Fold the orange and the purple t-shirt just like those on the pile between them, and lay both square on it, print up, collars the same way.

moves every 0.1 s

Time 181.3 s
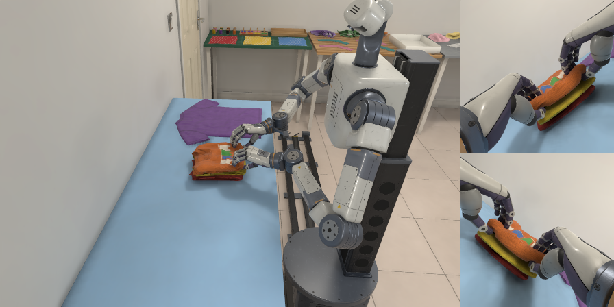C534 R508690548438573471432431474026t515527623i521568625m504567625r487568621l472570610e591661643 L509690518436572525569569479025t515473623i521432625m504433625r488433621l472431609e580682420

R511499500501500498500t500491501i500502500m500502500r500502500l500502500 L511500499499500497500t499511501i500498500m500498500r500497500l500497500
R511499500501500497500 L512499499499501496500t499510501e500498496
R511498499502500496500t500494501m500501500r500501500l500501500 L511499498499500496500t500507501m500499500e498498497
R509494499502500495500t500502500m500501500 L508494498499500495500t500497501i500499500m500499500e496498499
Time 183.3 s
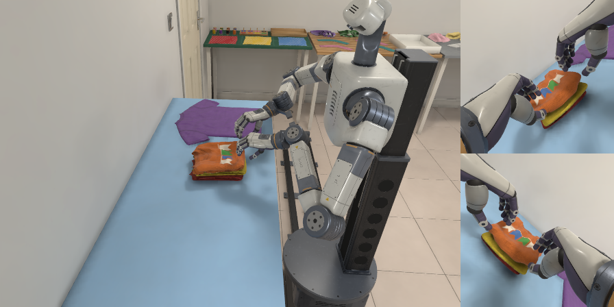C534 R514679552458588479417453468032t515523625i521570625m504570625r487571621l473572610e580651651 L516679521457588519584547474032t515477625i521430625m504430625r488429621l472428609e570681430

B499460500
B500453499
B500447499
B499441500
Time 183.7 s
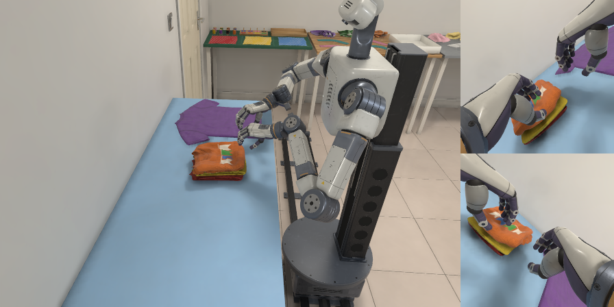C534 R516679573458588479417453469032t515523625i521570625m504570625r487571621l473572610e582651671 L517679542457588519584547474032t515477625i521430625m504430625r488429621l472428609e571681450

B499437500
B500434499
B499432499
B499430500
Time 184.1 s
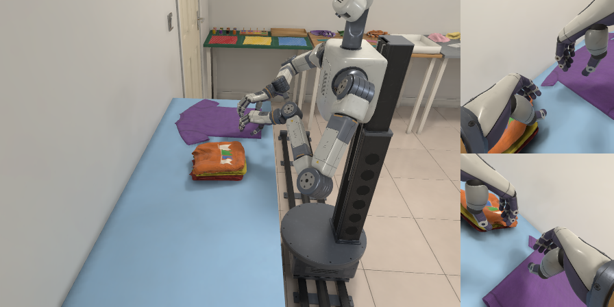C534 R518679602458588479417453469032t515523625i521570625m504570625r487571621l473572610e584651700 L519679571457588519584547474032t515477625i521430625m504430625r488429621l472428609e573681478

B500432500
B499435499
B499438499
B500442500
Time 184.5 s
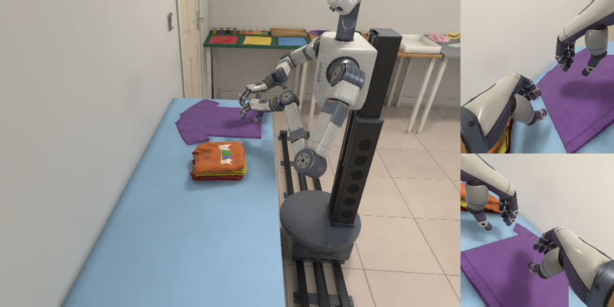C534 R520679631458588479417453469032t515523625i521570625m504570625r487571621l473572610e587651729 L521679600457588519584547474032t515477625i521430625m504430625r488429621l472428609e575681507

B500447500
B499455500
B499462499
L501499498500500500500 B500472499
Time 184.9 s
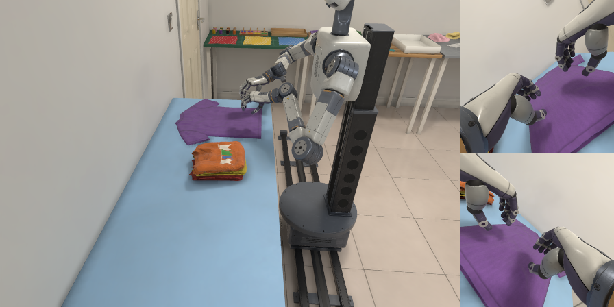C534 R522679652458588479417453469032t515523625i521570625m504570625r487571621l473572610e588651749 L523679621457588519584547473032t515477625i521430625m504430625r488429621l472428609e576681528

B500480500
B500489500
hold
hold
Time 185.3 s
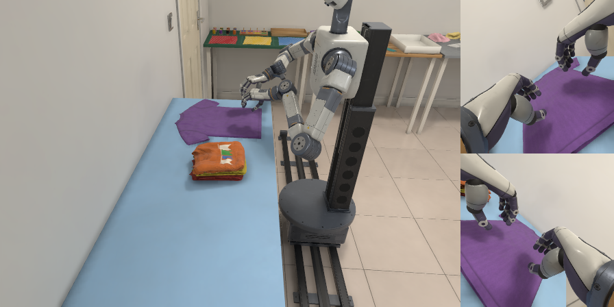C534 R522679658458588479417453469032t515523625i521570625m504570625r487571621l473572610e589651755 L523679627457588519584547473032t515477625i521430625m504430625r488429621l472428609e576681534

hold
hold
hold
R501500496500497499500 L492499496499504499500
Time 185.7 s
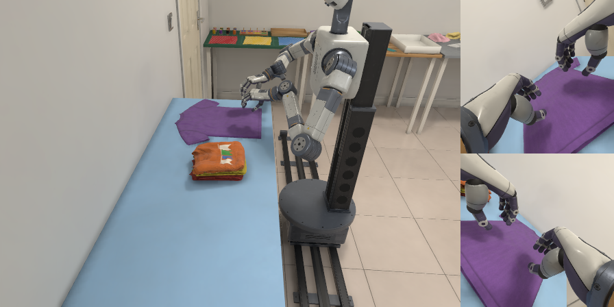C534 R522679657458588479417453469032t515523625i521570625m504570625r487571621l473572610e589651755 L523679626457588519584547473032t515477625i521430625m504430625r488429621l472428609e576681533

R502500490501493497500 L483499490498508497500l500499500
R502499483502489496500 L472498482497512495500
R502499478503486495500i500501500l500501500 L465498479496515494500
R503499476504484495500 L462497477496517494500
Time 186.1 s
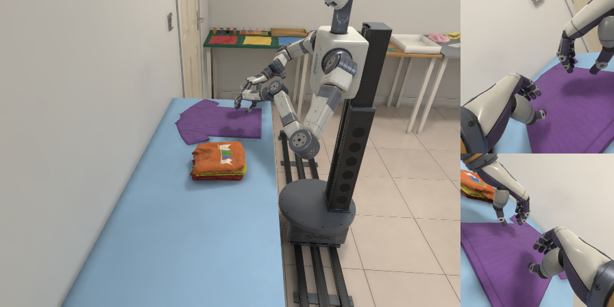C534 R523679651466591476420458457032t515523625i521570625m504570625r487571621l473573610e584649754 L513679620465591521581541458032t515477625i521430625m504430625r488429621l472427609e571669522

R504500475504484495500 L462497477496517494500t500501500i500499500m500499500r500499500
R505500475504485495500 L463497477495517495500
R505500475504485495500 L463498477495517495500
R504499474505485495500 L465499478495516495500
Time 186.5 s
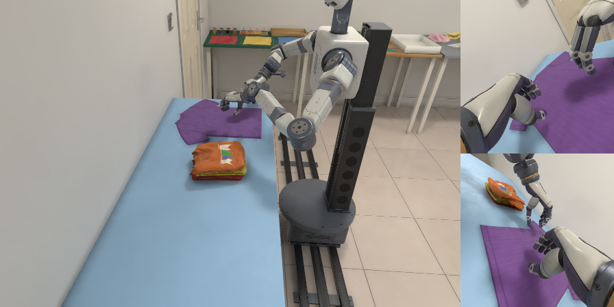C534 R526679641478594475429467437032t515523625i521571625m504570625r487571621l472573610e573647749 L499678611478595521571531437034t515477625i521429625m504429625r488428621l472427609e564652512

R504499473505485496500t500499500m500501500r500501500e469487483 L465499479495516496500l500499500
R504500473505485496500 L466500479494516497500
R504501472505484496500 L467501479494515497500r500499500
R505502471506484497500 L468503479494516498500
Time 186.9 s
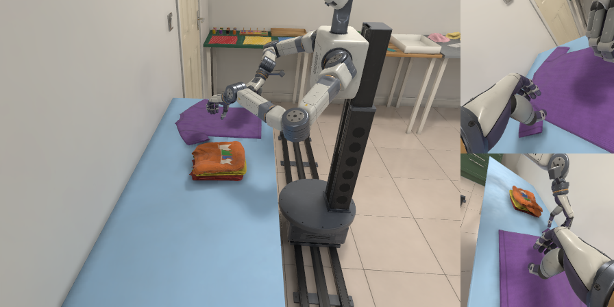C534 R528679629489597479443476421033t515523625i521571625m504571625r487572621l472573610e560642741 L485678602487598517557521421034t515478625i521429625m504429625r488428621l472426609e557643512

R505504469506484497500 L466504479494516498500t500501500i500499500m500499500
R506506468506484498500 L466506478494516499500
R506507468506484498500 L468507479494516499500
R506508469506484499500 L470508480494515500500
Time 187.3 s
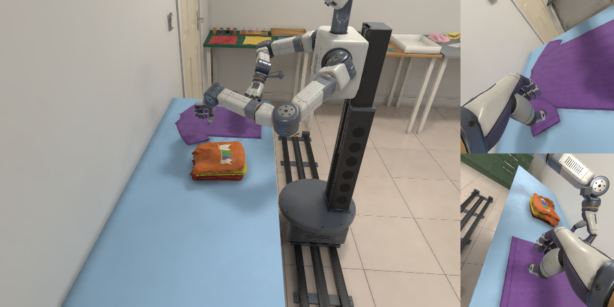C534 R530682617496599486463486408034t515522625i521571625m504571625r487572621l472573610e549638728 L471680593493599511537513408035t515478625i521428625m504428625r488427622l472426609e549641520

R505509470506485499500 L472509481494514500500l501499500
R504510473505487500500 L475511483494512500500
R503510476505489500500 L478511486495511500500l500499500
R503511481504491500500 L482512489496509501500
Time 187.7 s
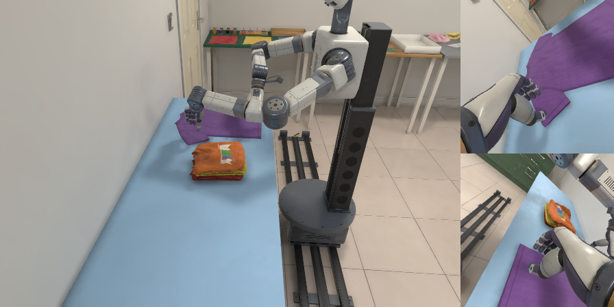C534 R532686606499600494481494402034t515522625i521571625m504571625r487572621l472573610e541636715 L460684586494600505520506402035t515478625i521428625m504428625r488427622l473425609e541640531

R502511484503493500500 L485513490496507501500
R501513486503494500500e494500481 L488515491496506501500
R501515487503495499500e495501482 L489517493497505501500
R500514490502496500500e497503487 L492517495497504501500
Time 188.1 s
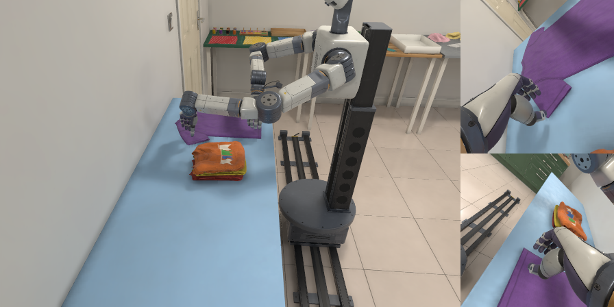C534 R533691599500600499490499400034t515522625i521571625m504571625r487572621l472573610e538637706 L455690582494600502511502401035t515478625i521428625m504428625r488427622l472425609e536639539

R501512493501497500500 L494514497498503500500
R501509496 L496510498498502500500
R500507498500499500500 L498507499
L500505499
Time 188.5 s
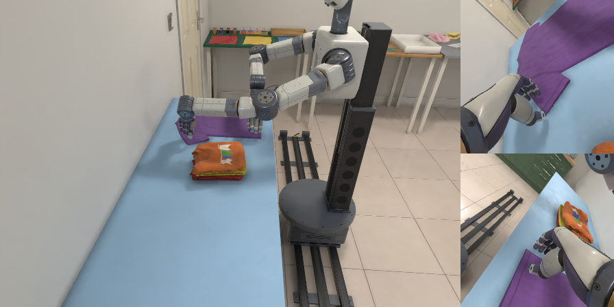C534 R533695598500600500493500400034t515522625i521571625m504571625r487572621l472573610e538638703 L453695581493600499507500400035t515478625i521428625m504428625r488427622l472425609e534639544

R500501499
hold
hold
hold
